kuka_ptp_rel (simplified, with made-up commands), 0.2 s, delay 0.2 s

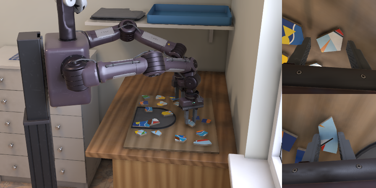R joints 98 5 -120 55 -70 23 44, 609 -79 39, 0 0 -100, -99 -13 0, 31. L joints 102 12 -129 54 -65 30 -37, 634 163 49, 0 0 -100, 12 -99 0, 64. Torso joints 670. Base. Camera 11 -1620 883, 20 90 -39, 97 -22 0

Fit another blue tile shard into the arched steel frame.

R: PTP_REL {A1 2.42, A2 1.31, A3 -1.21, A4 5.72, A5 2.01, A6 0.41, A7 -11.62}
R: GRIP(18.7)
